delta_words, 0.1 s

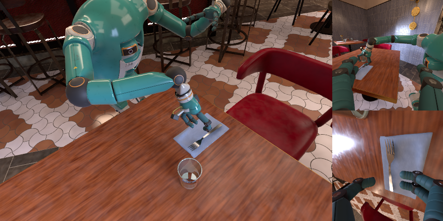R 94 586 436, 38 90 -23, -58 42 70, 47, tips 0 -33 130, 12 31 131, -12 31 131. L 134 368 882, -61 7 -79, -79 1 61, 126, tips 0 75 145, 12 -74 147, -12 -74 147. Camera 659, -5 74 67, 100 7 0

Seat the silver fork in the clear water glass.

R right 2 down 6 near 3 tipaway 2 tipleft 3 close 20t500511500i500488500m500488500 L right 0
